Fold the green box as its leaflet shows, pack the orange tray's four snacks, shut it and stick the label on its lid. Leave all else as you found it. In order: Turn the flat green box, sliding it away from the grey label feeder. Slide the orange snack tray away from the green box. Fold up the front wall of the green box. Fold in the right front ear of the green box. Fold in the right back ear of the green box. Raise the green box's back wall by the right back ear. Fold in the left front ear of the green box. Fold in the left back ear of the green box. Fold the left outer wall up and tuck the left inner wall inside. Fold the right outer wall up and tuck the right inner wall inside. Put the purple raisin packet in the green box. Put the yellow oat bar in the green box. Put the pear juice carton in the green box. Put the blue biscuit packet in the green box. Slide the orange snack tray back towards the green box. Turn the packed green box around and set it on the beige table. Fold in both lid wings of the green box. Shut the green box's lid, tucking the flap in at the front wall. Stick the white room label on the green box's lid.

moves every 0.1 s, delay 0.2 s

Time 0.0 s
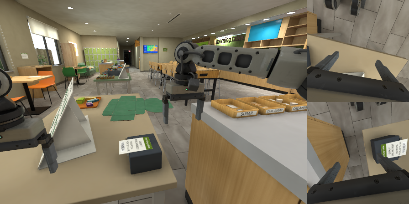C519 R525553350500600500403500477110e578509302 L425566307500600500403500477110e382522250 E486519

hold
R500498500 L500498500
R500492500e500492500 L500492500e500492500
R500485500e500484500 L500485500e500484500
R500478500e500479500 L500479500e500479500
R500474500e499478500 L500474500e501478500
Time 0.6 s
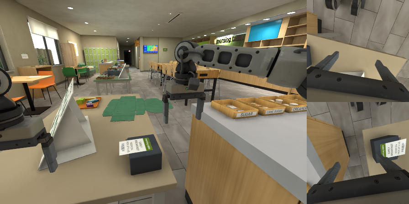C519 R525553350500600500403500477110e578510302 L425565307500600500403500477110e382523250 E486519

R500476500e499478500 L500476500e501478500
R500479500e500479500 L500478500e500479500
R500479500e500479500 L500479500e500479500
R500480500e500480500 L500480500e500480500
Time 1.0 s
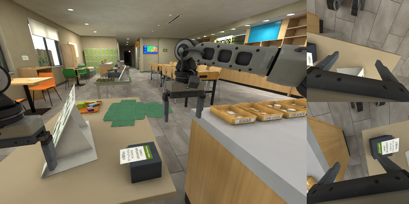C519 R525551350500600500403500477110e578510302 L425564307500600500403500477110e382522250 E486519

R500481500e500481500 L500482500e500481500
R500482500e500481500 L500482500e500481500
R500482500e500481500 L500481500e500481500
R500482500e500481500 L500482500e500481500
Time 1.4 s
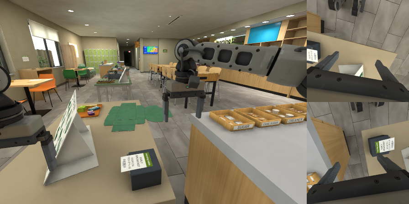C519 R525551350500600500403500477110e578509302 L425564307500600500403500477110e382522250 E486519

R500486500e501483501 L500486500e499483500
R500493500e502489501 L500492500e499489500
L500498500
hold
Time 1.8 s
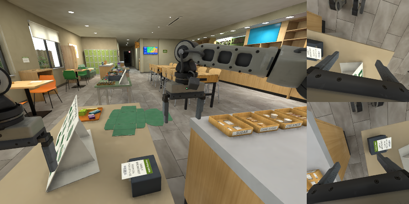C519 R525553350500600500403500477110e578510302 L425565307500600500403500477110e382522250 E486519

hold
hold
hold
E488503
E462509
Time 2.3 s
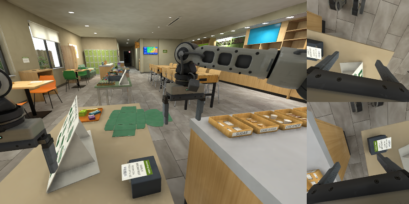C519 R525553350500600500403500477110e578509303 L425566307500600500403500477110e382522250 E486519

E429517
E401524
E387527
E392525
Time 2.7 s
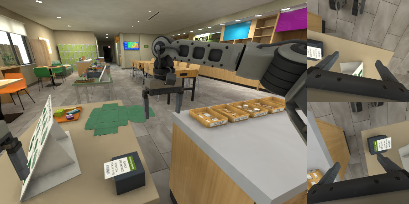C521 R501552353500600500409500459110e562508316 L411565292500600500409500459110e379521228 E476521

E416520
hold
hold
hold
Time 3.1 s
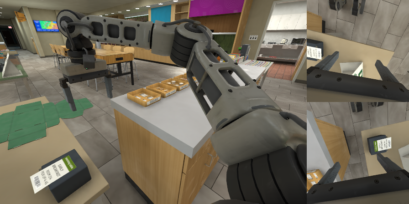C527 R447549342500600500434500425110e518506334 L391562249500600500434500425110e389518177 E451527

hold
hold
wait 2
B499500502
B496500510
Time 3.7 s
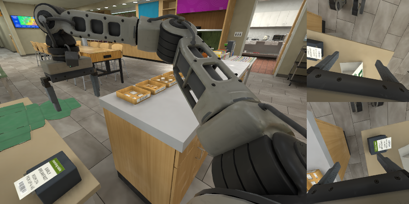C528 R442549340500600500438500422110e513505335 L390562244500600500438500422110e392518172 E448528

B491500523
R500499499 B486500537
R499499498 L500500498 B480499550
B476498560
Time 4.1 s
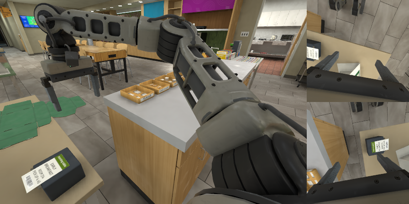C528 R442549340500600500438500422110e514505335 L390562244500600500438500422110e390518175 E448528

B474498567
B473498572
R499500500 L500500499 B472498573
B472499570
